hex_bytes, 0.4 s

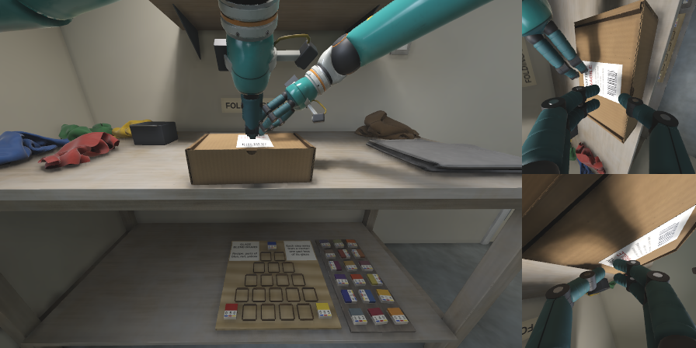R 6 69 463, -75 65 8, -35 -29 -89, 11, tips 0 -14 145, 12 14 147, -12 14 147. L -16 40 336, -2 76 65, 3 65 -76, 26, tips 0 22 145, 12 -21 147, -12 -21 147. Base. Camera 963, 0 39 92, 100 0 0

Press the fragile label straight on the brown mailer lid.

7EF80D7EF800800800C5C8008008008008008008008008007637EA7A8800800800C558008288028007D48008007D2801800800800
